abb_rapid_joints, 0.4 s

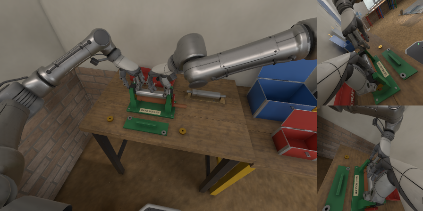R joints 101 41 -98 117 65 -37 53, 567 85 174, 0 0 -100, 49 87 0, 42, tips 14 22 134, 26 80 135, 7 79 135, -11 44 71. L joints 51 53 -32 99 101 -85 -44, 626 221 133, 0 0 -100, 5 100 0, 27, tips 15 -29 134, 25 -71 136, 7 -72 136, -11 -71 132. Torso joints 674. Base. Head 9 47. Camera 134 14 571, 66 11 -74, 16 -99 0
T_ROB_R: MoveAbsJ [101.1,41.4,-98.4,117.3,64.5,-36.8,52.8], vmax, fine, tool0;
T_ROB_R: g_MoveTo 41.8;
T_ROB_R: Set_thumb [13.8,21.6,134.1];
T_ROB_R: Set_index [26.0,79.8,135.3];
T_ROB_R: Set_middle [6.9,79.4,135.2];
T_ROB_R: Set_ring [-10.6,43.8,70.8];
T_ROB_L: MoveAbsJ [50.9,53.1,-32.3,99.3,100.6,-84.6,-44.4], vmax, fine, tool0;
T_ROB_L: g_MoveTo 26.7;
T_ROB_L: Set_thumb [14.9,-28.6,134.4];
T_ROB_L: Set_index [24.7,-71.5,135.8];
T_ROB_L: Set_middle [6.5,-71.5,135.8];
T_ROB_L: Set_ring [-11.2,-70.9,131.8];
Set_torso [673.7];
Set_base [0.0,0.0,0.0];
Set_head [9.4,47.5];

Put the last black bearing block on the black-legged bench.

T_ROB_R: MoveAbsJ [99.0,42.9,-91.1,102.9,107.9,-37.5,-9.1], vmax, fine, tool0;
T_ROB_R: g_MoveTo 42.2;
T_ROB_R: Set_thumb [13.9,21.2,134.2];
T_ROB_R: Set_middle [6.9,79.9,135.3];
T_ROB_R: Set_ring [-10.6,44.0,70.5];
T_ROB_L: MoveAbsJ [50.8,53.1,-32.4,99.3,100.5,-84.6,-44.4], vmax, fine, tool0;
T_ROB_L: g_MoveTo 9.7;
T_ROB_L: Set_thumb [16.5,-48.4,128.5];
T_ROB_L: Set_index [23.7,-61.1,132.6];
T_ROB_L: Set_middle [6.5,-66.7,133.7];
T_ROB_L: Set_ring [-11.2,-67.4,130.7];
Set_base [0.1,0.1,0.0];
